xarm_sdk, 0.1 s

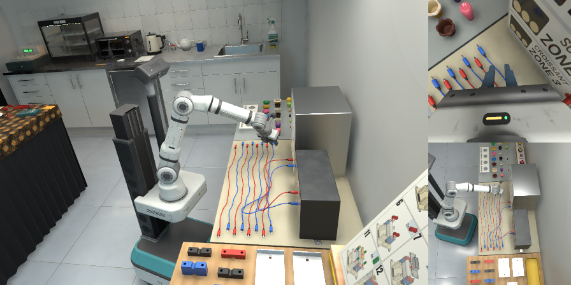R 537 333 60, 13 55 -82, 97 -23 0, 21. Base. Camera 998 -1059 909, -45 75 -49, 88 46 -11
arm.set_servo_cartesian([536.6, 332.8, 59.6, -179.9, -34.6, 76.4])
arm.set_gripper_position(165)
base.move(0.0, 0.0, 0.0)

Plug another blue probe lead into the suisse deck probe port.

arm.set_servo_cartesian([522.0, 352.9, 54.0, -179.7, -34.8, 86.3])
